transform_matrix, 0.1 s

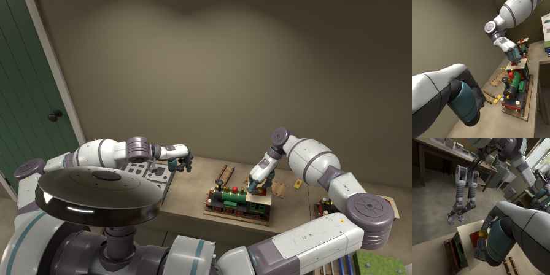R 607 -349 159, -1 -2 -100, -66 75 0, 10, tips 25 36 133, 26 79 135, 9 55 79. L 606 -33 223, 16 -30 -94, -68 66 -33, 0, tips 30 -55 100, 26 -59 153, 8 -54 93. Base. Camera -211 -284 1115, 75 15 -64, 21 -98 1
right matrix: -0.747 -0.664 -0.014 0.607 -0.664 0.747 -0.016 -0.349 0.021 -0.003 -1.000 0.159; gripper: 0.010; thumb: 0.025 0.036 0.133; index: 0.026 0.079 0.135; middle: 0.009 0.055 0.079
left matrix: -0.717 -0.678 0.161 0.606 -0.689 0.657 -0.305 -0.033 0.100 -0.330 -0.939 0.223; gripper: 0.000; thumb: 0.030 -0.055 0.100; index: 0.026 -0.059 0.153; middle: 0.008 -0.054 0.093
base: 0.000 0.000 0.000

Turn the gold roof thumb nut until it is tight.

right matrix: -0.946 -0.323 -0.009 0.607 -0.323 0.947 -0.005 -0.350 0.010 -0.002 -1.000 0.159; gripper: 0.000; thumb: 0.025 0.042 0.131; index: 0.027 0.072 0.133; middle: 0.009 0.055 0.080
left matrix: -0.717 -0.678 0.162 0.606 -0.690 0.657 -0.304 -0.033 0.100 -0.329 -0.939 0.223; thumb: 0.030 -0.055 0.099; index: 0.026 -0.059 0.154
